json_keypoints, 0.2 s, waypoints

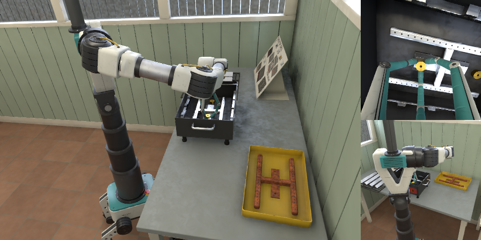R 488 -74 86, 0 0 -100, 73 69 0, 26, tips 0 -19 200, 17 10 200, -17 9 200. Base. Camera 72 -1204 908, 19 80 -57, 95 -28 -9
{"arm": {"points": [487.2, -74.2, 206.0, 471.1, -90.1, 85.9, 504.3, -58.7, 86.0], "thumb": [0.0, -19.1, 200.2], "index": [16.5, 9.7, 199.9], "middle": [-17.0, 9.4, 199.5]}, "base": [0.0, 0.0, 0.000]}

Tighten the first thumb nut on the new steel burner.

{"arm": {"points": [487.5, -74.0, 205.5, 477.7, -84.8, 85.5, 497.0, -63.4, 85.4], "thumb": [0.0, -16.1, 199.7], "index": [13.3, 7.8, 199.9], "middle": [-12.2, 7.5, 199.6]}, "base": [0.0, 0.3, 0.000]}
